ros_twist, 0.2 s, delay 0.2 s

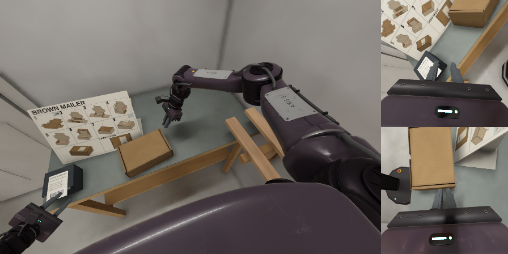R 584 -56 136, -9 49 -87, 98 18 0, 9. L 374 388 141, 73 -23 -64, -65 -53 -55, 30. Base. Head -20 54. Camera 123 -23 737, 54 -20 -81, -34 -94 0

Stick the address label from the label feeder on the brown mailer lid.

right_twist: {linear: {x: 0.000, y: 0.000, z: 0.000}, angular: {x: 0.00, y: 0.00, z: 0.00}}
right_gripper: {position: 0.010}
left_twist: {linear: {x: -0.082, y: 0.123, z: 0.009}, angular: {x: 0.62, y: -0.70, z: -0.70}}
left_gripper: {position: 0.030}
cmd_vel: {linear: {x: 0.000, y: 0.000}, angular: {z: 0.00}}
head: {pan: 0.00, tilt: 0.00}
